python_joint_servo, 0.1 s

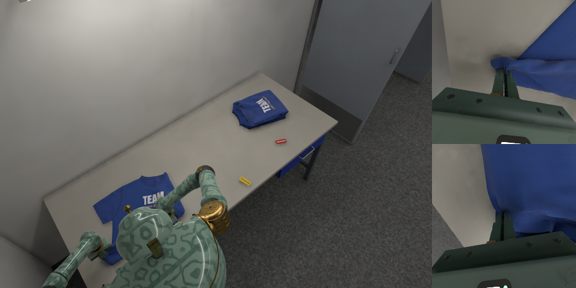R joints 66 32 -114 91 82 -65 -1, 368 -178 819, -3 0 -100, 100 -2 -3, 4. L joints 58 34 -89 86 84 -82 80, 434 182 862, 2 0 -100, -2 -100 0, 4. Torso joints 457. Base. Camera -331 39 2342, 49 -40 -77, -66 -76 -3
right.servo_j([1.154, 0.566, -1.984, 1.580, 1.434, -1.136, -0.013])
right.gripper.move(0.004)
left.servo_j([1.007, 0.593, -1.556, 1.504, 1.460, -1.436, 1.394])
left.gripper.move(0.004)
torso.move(0.457)
base.move(0.000, 0.000, 0.000)

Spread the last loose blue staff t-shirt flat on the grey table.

right.servo_j([1.153, 0.565, -1.983, 1.577, 1.425, -1.132, -0.011])
right.gripper.move(0.007)
left.servo_j([1.007, 0.593, -1.556, 1.504, 1.460, -1.436, 1.393])
left.gripper.move(0.000)
